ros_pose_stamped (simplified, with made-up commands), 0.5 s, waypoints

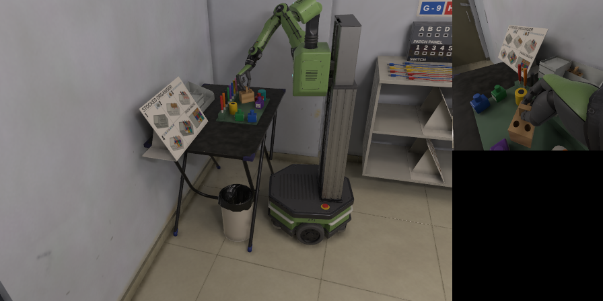R 396 -171 834, -21 46 -86, 91 40 -1, 6, tips 14 34 124, 24 56 126, 3 55 125, -10 42 56. Base. Camera 190 1776 1628, 15 -83 -53, -99 -14 -6
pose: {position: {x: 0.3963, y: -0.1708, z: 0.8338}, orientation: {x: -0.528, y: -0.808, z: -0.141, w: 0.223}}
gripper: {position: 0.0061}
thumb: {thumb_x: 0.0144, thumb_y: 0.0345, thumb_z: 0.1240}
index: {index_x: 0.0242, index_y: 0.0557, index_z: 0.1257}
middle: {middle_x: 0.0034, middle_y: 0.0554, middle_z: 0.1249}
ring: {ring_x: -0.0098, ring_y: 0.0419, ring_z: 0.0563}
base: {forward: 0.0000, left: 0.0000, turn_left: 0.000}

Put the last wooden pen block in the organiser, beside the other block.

pose: {position: {x: 0.3956, y: -0.1723, z: 0.8888}, orientation: {x: -0.529, y: -0.807, z: -0.139, w: 0.222}}
gripper: {position: 0.0000}
thumb: {thumb_x: 0.0192, thumb_y: 0.0625, thumb_z: 0.1120}
index: {index_x: 0.0211, index_y: 0.0422, index_z: 0.1201}
middle: {middle_x: 0.0047, middle_y: 0.0421, middle_z: 0.1174}
ring: {ring_x: -0.0098, ring_y: 0.0428, ring_z: 0.0558}
